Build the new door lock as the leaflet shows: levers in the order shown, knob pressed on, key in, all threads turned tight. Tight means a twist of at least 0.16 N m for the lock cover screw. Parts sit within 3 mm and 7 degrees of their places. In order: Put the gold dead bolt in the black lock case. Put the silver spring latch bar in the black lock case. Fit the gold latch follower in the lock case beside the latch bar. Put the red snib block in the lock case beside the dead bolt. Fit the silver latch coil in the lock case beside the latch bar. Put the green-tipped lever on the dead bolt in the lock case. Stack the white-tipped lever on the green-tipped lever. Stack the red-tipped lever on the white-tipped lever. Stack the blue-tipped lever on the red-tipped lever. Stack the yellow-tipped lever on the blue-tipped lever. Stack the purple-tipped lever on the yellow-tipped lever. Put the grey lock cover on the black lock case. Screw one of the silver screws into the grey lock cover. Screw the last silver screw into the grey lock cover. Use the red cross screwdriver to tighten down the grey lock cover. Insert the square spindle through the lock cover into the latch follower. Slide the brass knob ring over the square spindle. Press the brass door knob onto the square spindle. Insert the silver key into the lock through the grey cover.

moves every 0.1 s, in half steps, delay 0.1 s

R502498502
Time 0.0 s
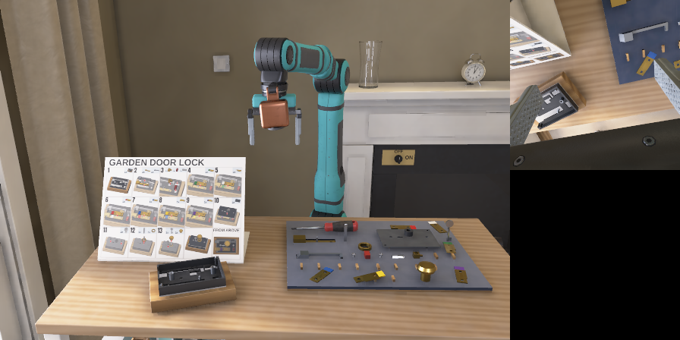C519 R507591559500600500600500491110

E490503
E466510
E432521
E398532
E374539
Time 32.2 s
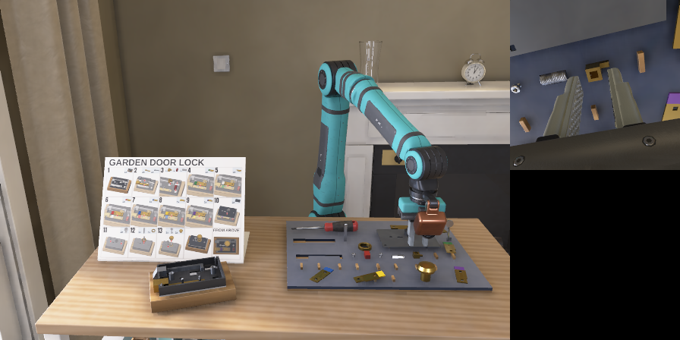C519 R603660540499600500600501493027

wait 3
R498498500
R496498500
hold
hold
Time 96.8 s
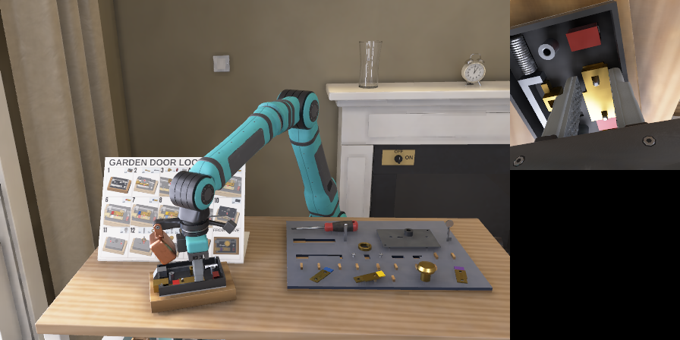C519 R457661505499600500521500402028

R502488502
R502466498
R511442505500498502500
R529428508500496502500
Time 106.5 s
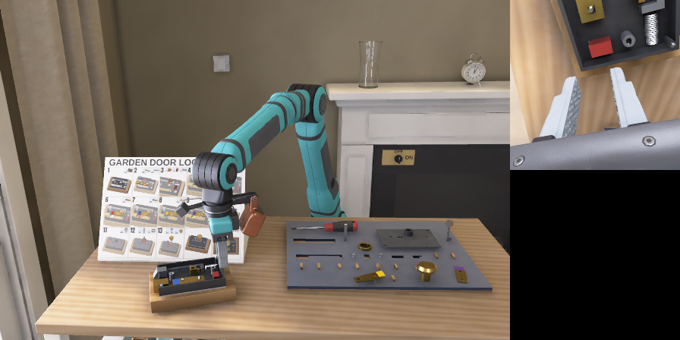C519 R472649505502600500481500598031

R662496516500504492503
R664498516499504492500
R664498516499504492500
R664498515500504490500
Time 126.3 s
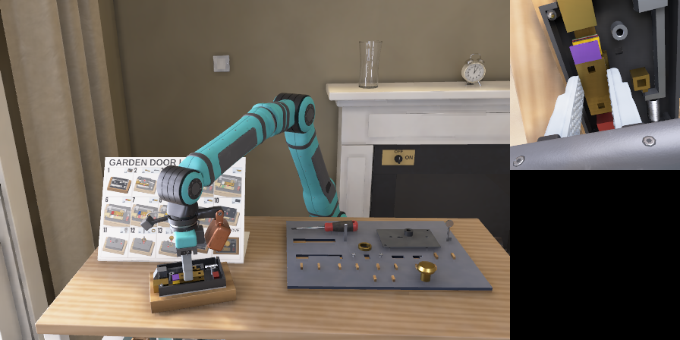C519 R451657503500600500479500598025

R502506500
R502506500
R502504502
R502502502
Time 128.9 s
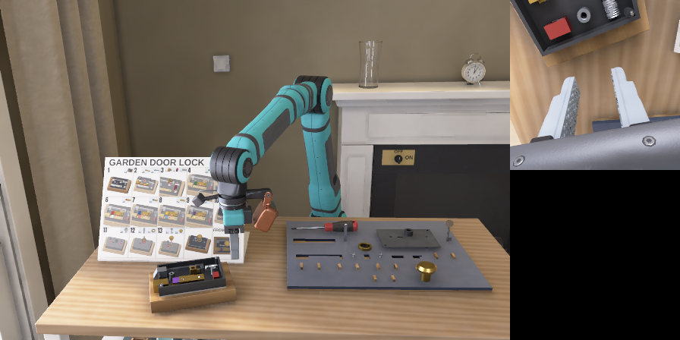C519 R482649516499600500494500600033

R645498562500528498500
R646496560500528498500
R647496562500526498503
R646496562500526498500
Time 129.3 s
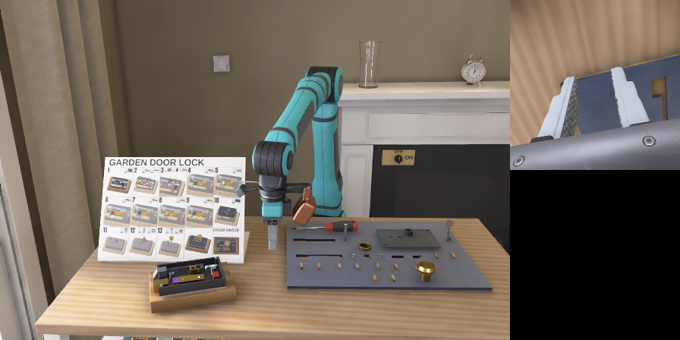C519 R507649526499600500511500599033

R645498561500528498500
R646498559500528498500
R646498560500528498500
R646496560499526498500
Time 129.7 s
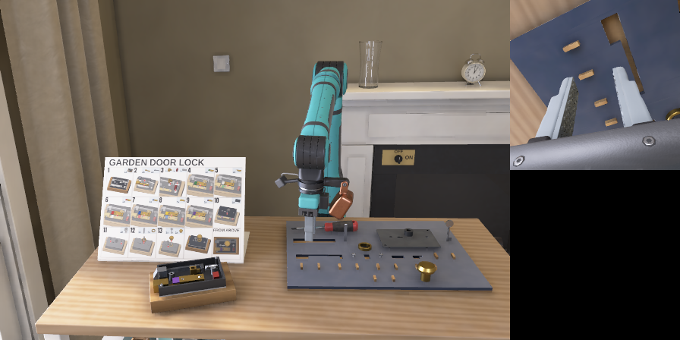C519 R532649537499600500527501596036

R647496561499528498500
R647496560501528497500
R645498561501528497500
R644498560501526497500
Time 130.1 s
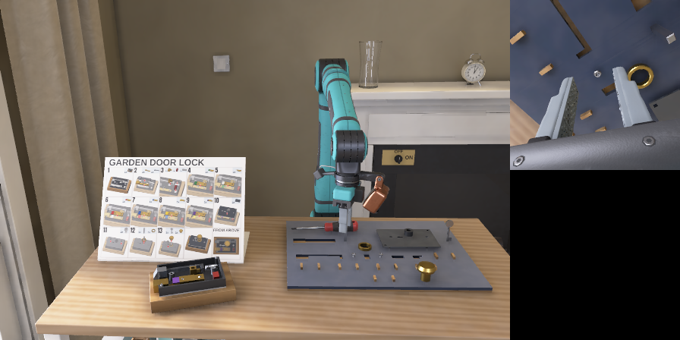C519 R554649546499600499541501591036

R644498560499524498500
R645500559499522498500
R646504559501522497500
R636514555501518497500
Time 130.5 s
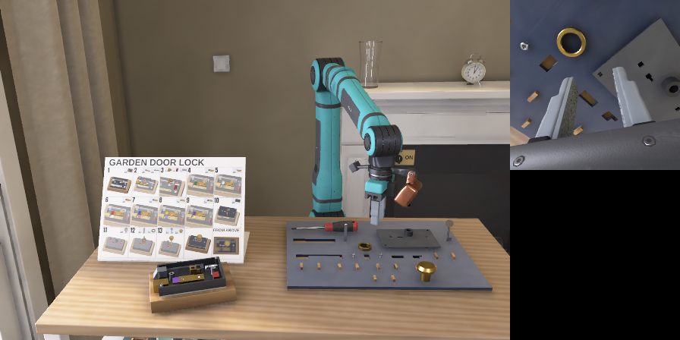C519 R582649557499600499556501583036

R621522551500514497500
R588532538
R553536522
R523528509
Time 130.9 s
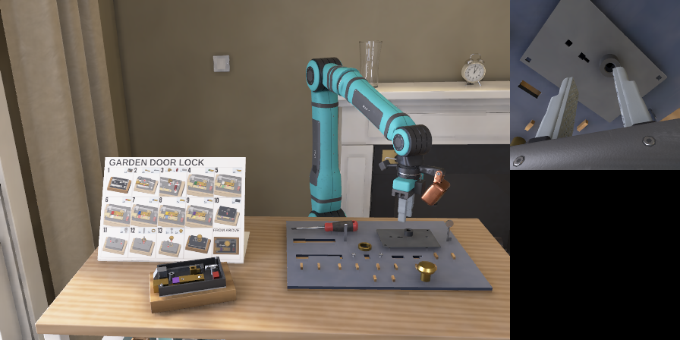C519 R603653566499600500563501577036

R507516502
hold
hold
hold
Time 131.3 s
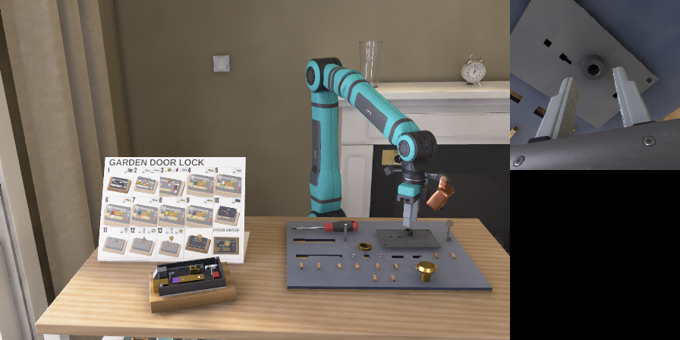C519 R606657567500600500563500577036

hold
hold
R497498503
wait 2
R498498501
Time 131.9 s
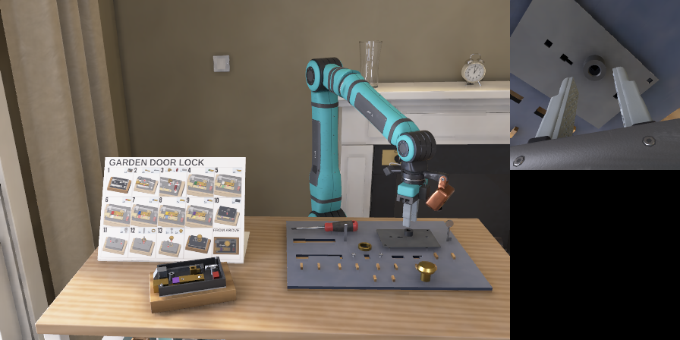C519 R606657567500600500563500577036

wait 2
R500510503500502500500
R500524503
R500538503
R498542501
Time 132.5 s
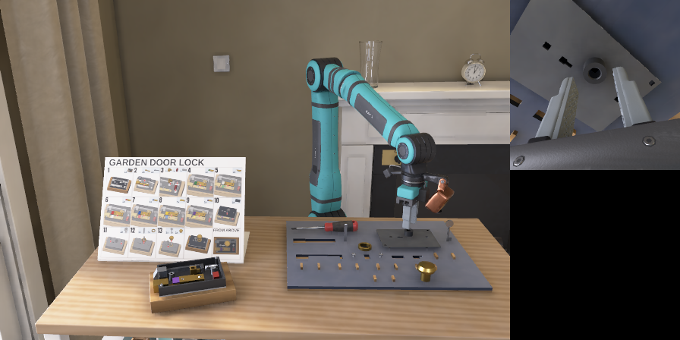C519 R606659567500600500564500577036

R498534501
R498524501
R500512503
R500504503500500500464
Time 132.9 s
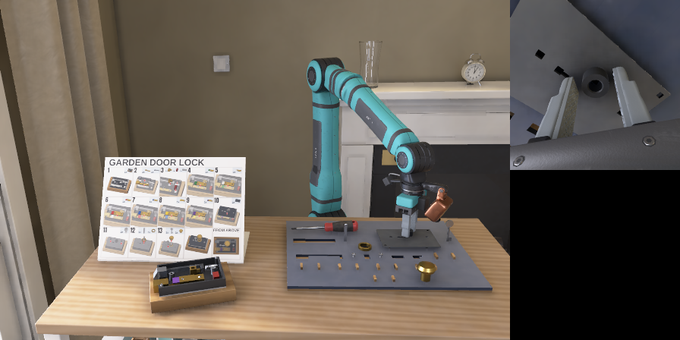C519 R606665567500600500564500577036

hold
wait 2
R498496501
R498486501
R496474498
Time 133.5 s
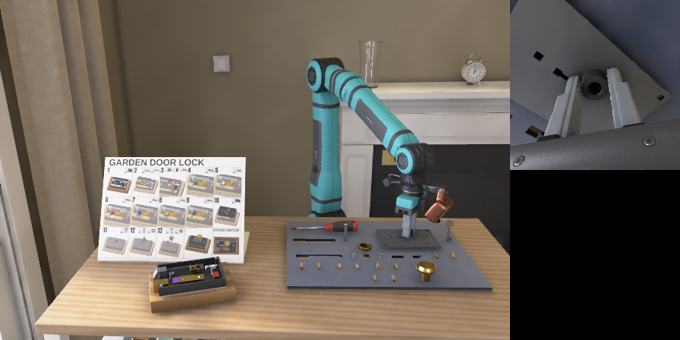C519 R606666567500600500564500577025

R486456486500498500500
R469446466
R445452434500496500500
R421468407498496501500
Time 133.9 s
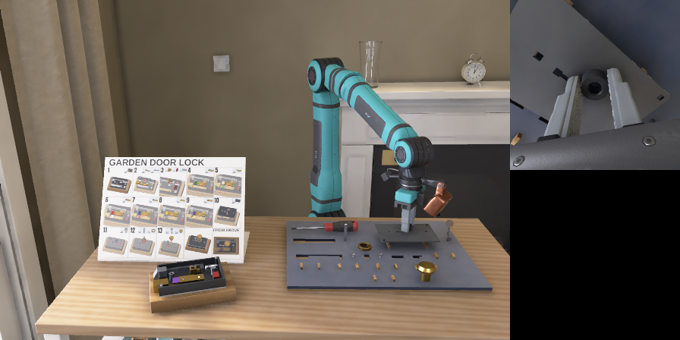C519 R604661565500600500563500577025

R401484395498494501500
R387488398498494501500
R374488411498492501500
R364488426498492501500
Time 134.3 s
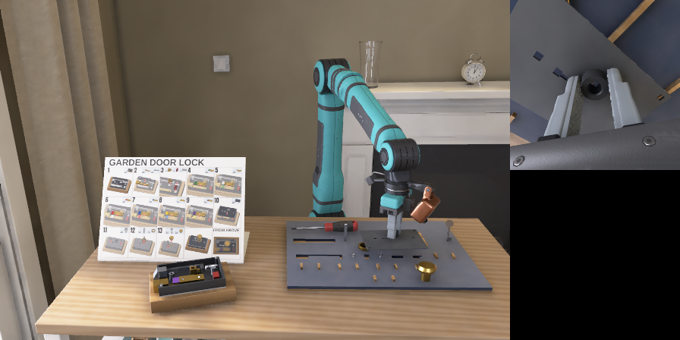C519 R586657546501600501561499579025

R356488439498492501500
R352490450498492501500
R349490458500490503500
R347490466500490503500
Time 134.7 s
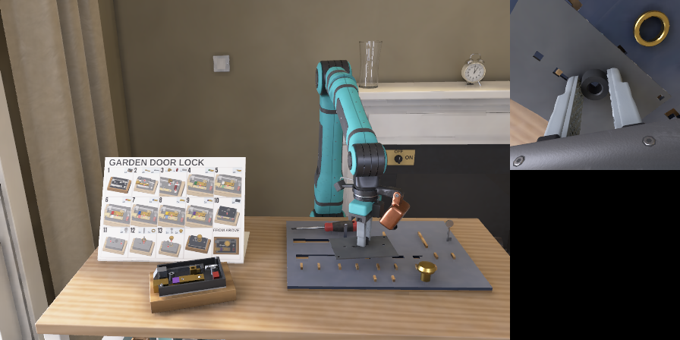C519 R562655535501600500557499582025

R347488471499492503500
R347488474498492501500
R346488475499492503500
R345490474499490503500
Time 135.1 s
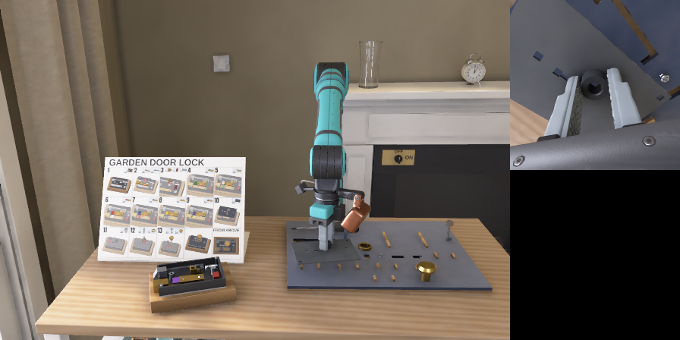C519 R536654529501600500552499585025

R345490475499492503500
R344490475499492503500
R347488476499492503500
R347488475499490503500
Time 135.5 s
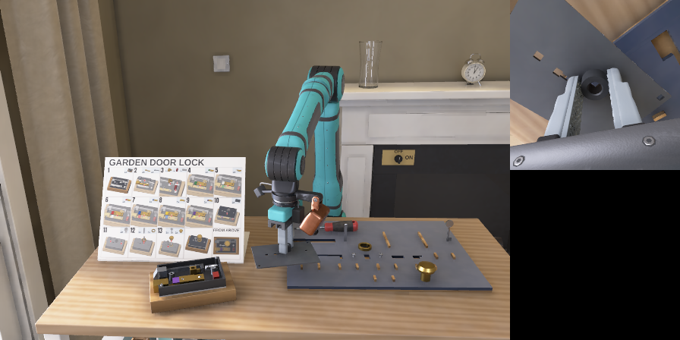C519 R512653525501600500548500588025

R348488475500492500500
R347490473500492500500
R346490474500494500500
R350490475499494503500
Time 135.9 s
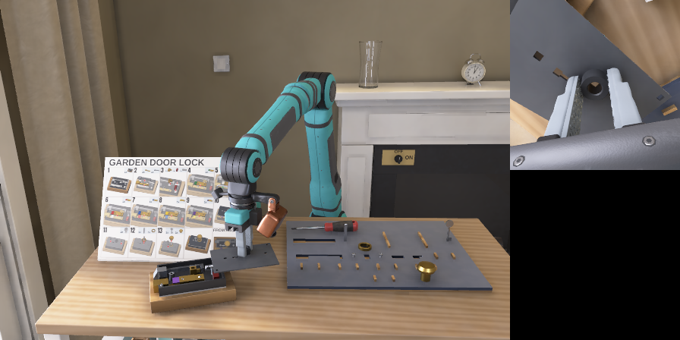C519 R486652521501600500544499590025

R361488477499494503500
R376490480
R405490484
R434492490
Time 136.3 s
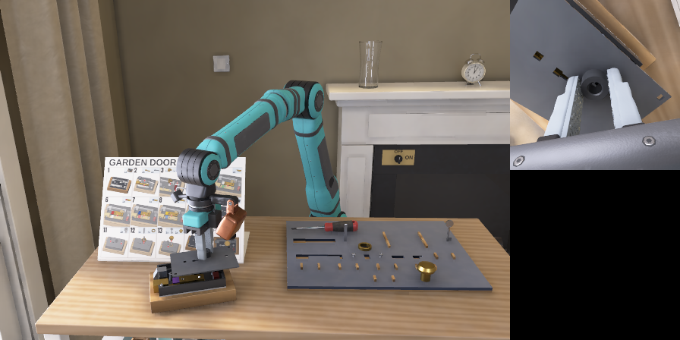C519 R458651516501600500540500591025

R467492495
hold
hold
R503496501
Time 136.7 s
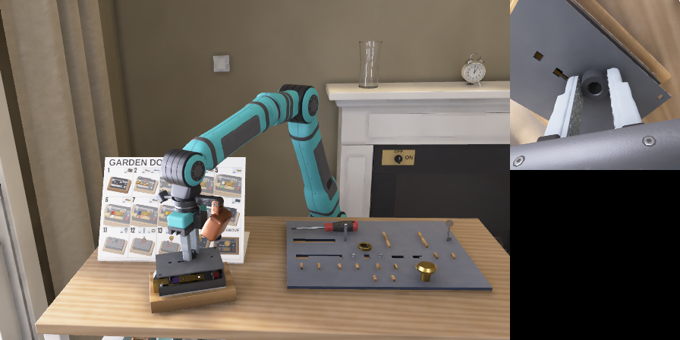C519 R452650515500600500540500591025

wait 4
R505494502
hold
hold
hold
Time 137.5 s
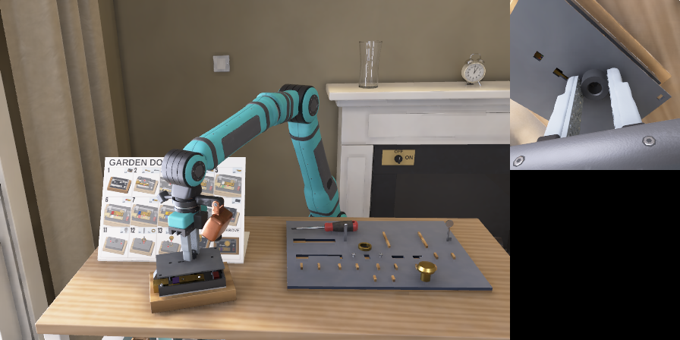C519 R452650515500600500540500591025

hold
R501496502
R501498502
R501502502
R503506501
R503508501
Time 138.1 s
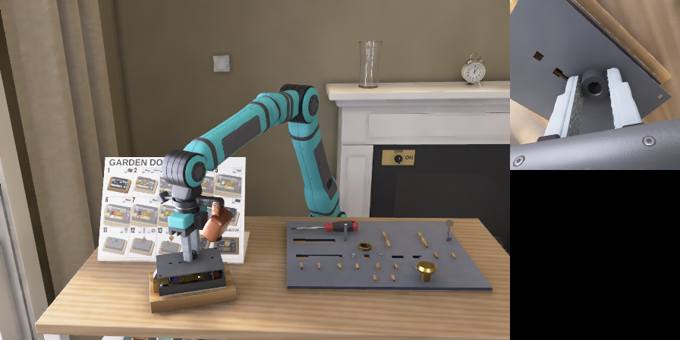C519 R452651515500600500540500591025

R503508501
R503508501
R503508501
R503508501
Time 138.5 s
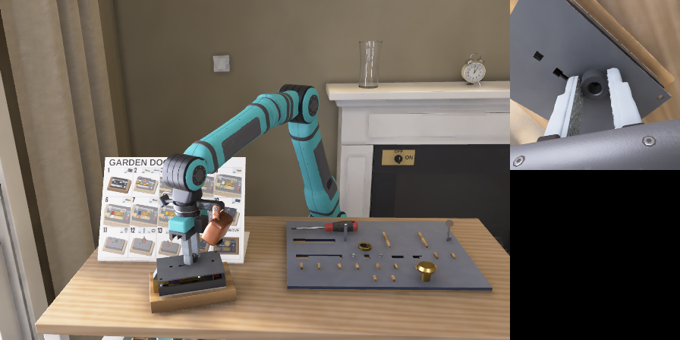C519 R452653515500600500540500591025

R501508502
R501508502
R501508502
R503506501
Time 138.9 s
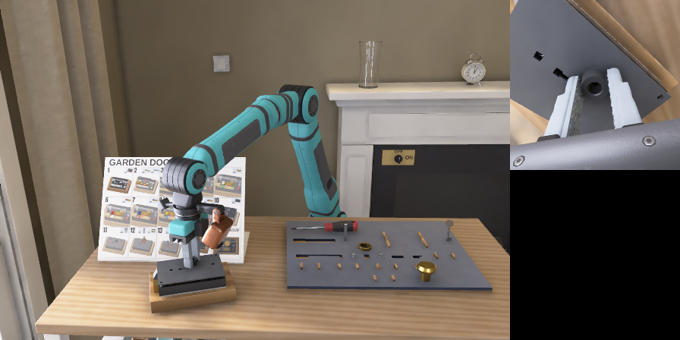C519 R452655515500600500540500591025

R501504502
hold
R501498502
hold
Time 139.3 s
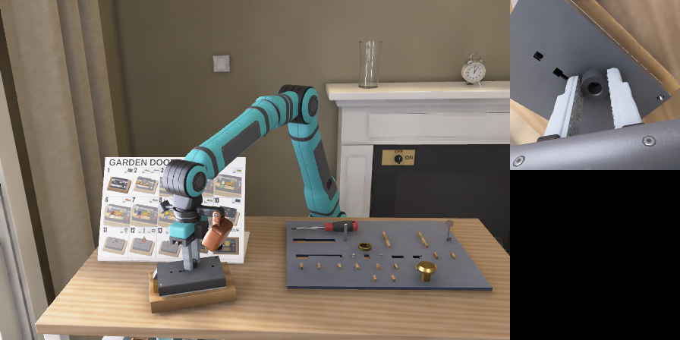C519 R452657515500600500540500591025

hold
R503498501500500500510
R503498501500500500507
hold
hold
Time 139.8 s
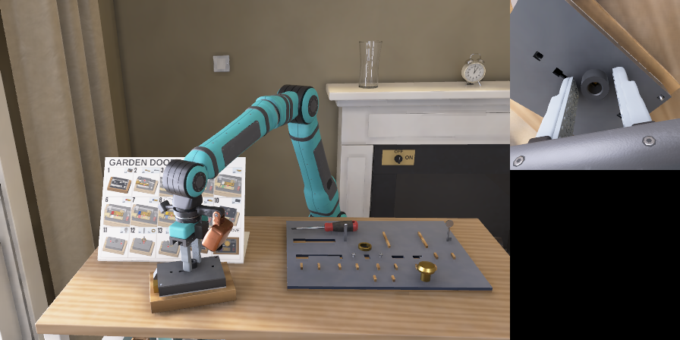C519 R452657515500600500540500591035

R501486502
R501468502
R509446505
R523430507500498500500
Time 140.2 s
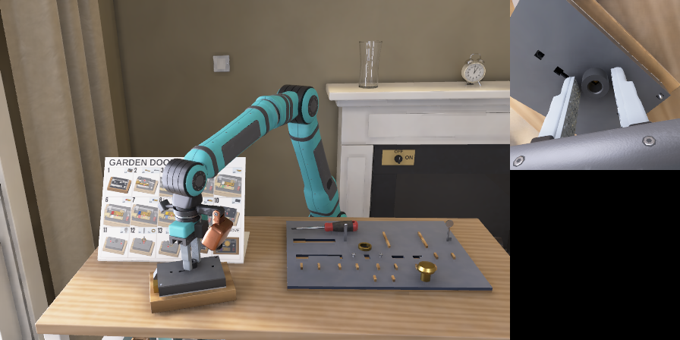C519 R452655515500600500540500591032

R555436515500494500497
R591456523500490500500
R624480532500486500496
R642494537500484500500
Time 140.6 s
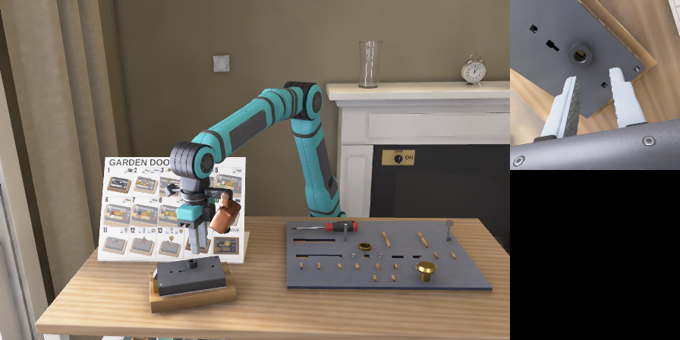C519 R459645517500600500538500593029

R648498540500480500497
R650498540500480500500
R649496540500478500497
R650496538499478498500
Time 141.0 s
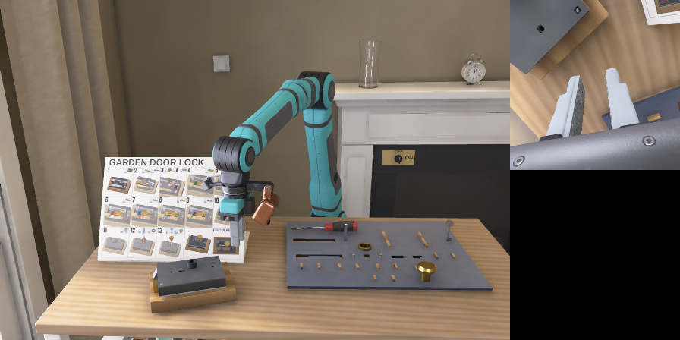C519 R484645523500600500527500596023

R650498538500478498500
R652498539500478498500
R651498540500478498500
R651496538500478498500
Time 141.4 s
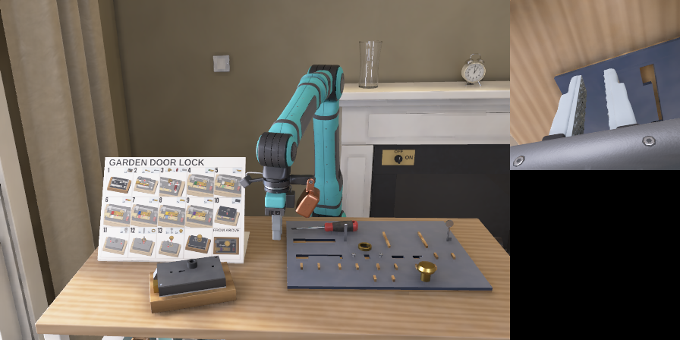C519 R510645529499600500515500599020

R649498538500478498500
R649498538500478498500
R648506537500480498500
R644518536500480498500
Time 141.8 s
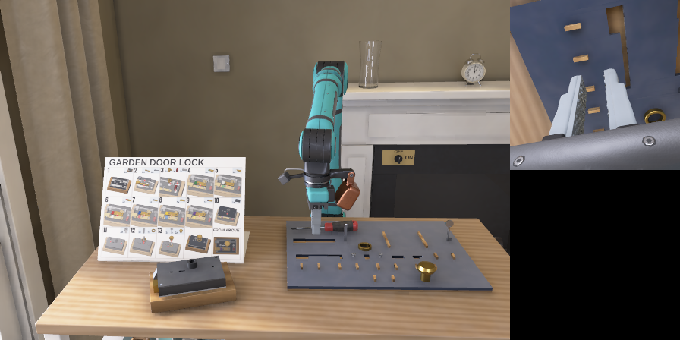C519 R536645536499600500501500600020

R623544532500484498500
R589568524500488498500
R553578514500492498500
R524568506
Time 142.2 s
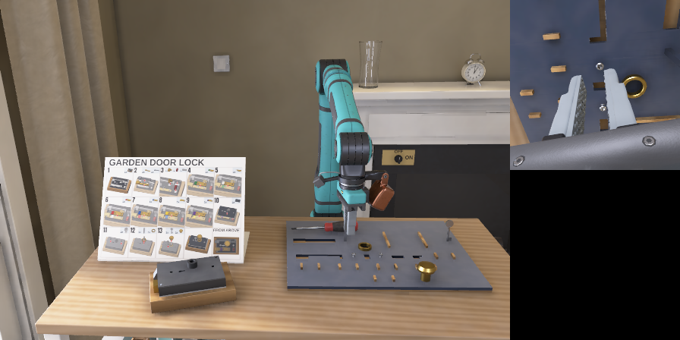C519 R557651541499600500491500600020

R508544503
R502520502
R500506502
hold
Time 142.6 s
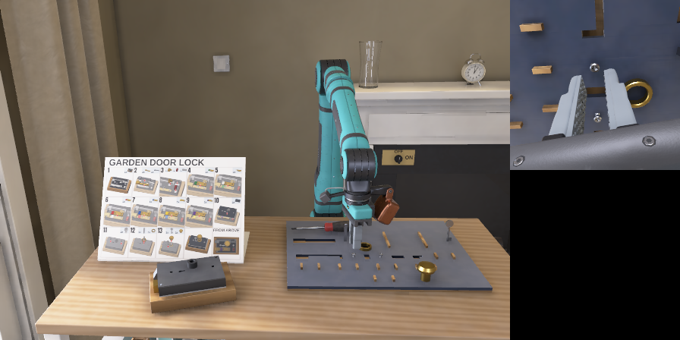C519 R560661542500600500489500599020

hold
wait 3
R498498502
hold
hold
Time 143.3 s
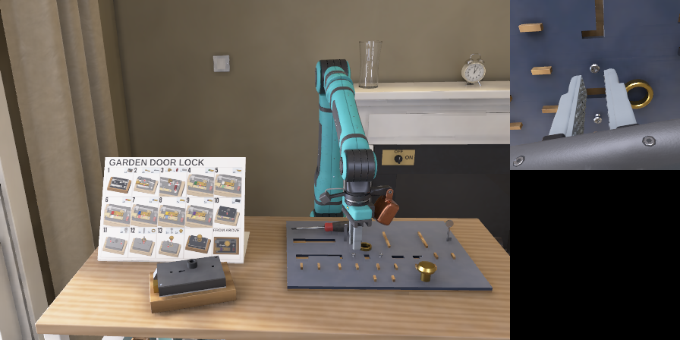C519 R560661542500600500489500599020

hold
R500514502
R498528502
R498536502
R498530502
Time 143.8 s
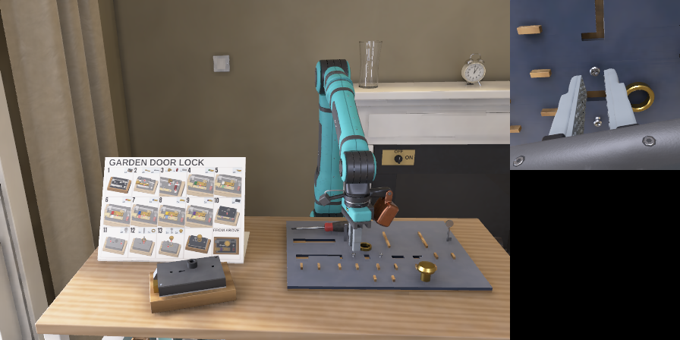C519 R560663542500600500489500599020

R500518502
hold
hold
R500498502500500500480
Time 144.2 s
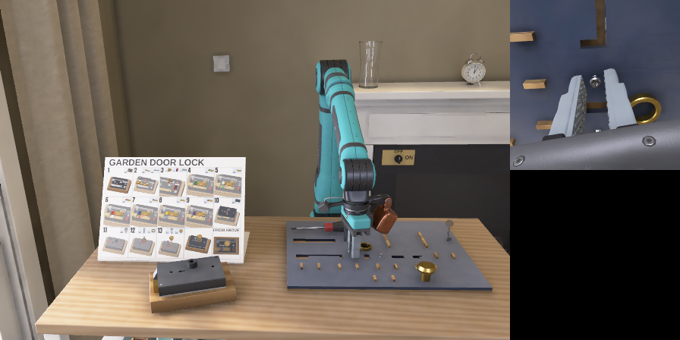C519 R560668542500600500489500599020

hold
hold
hold
R500496502
R500488502
